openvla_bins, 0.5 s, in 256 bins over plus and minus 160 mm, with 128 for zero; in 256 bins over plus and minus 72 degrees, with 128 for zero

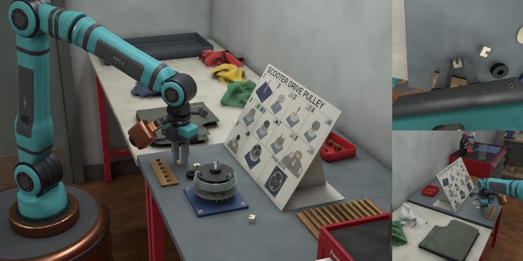R -48 87 1645, 0 91 42, 74 28 -61, 26. Base. Camera 786, -1 -91 -42

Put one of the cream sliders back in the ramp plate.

129 110 116 128 127 128 0 128 128 128
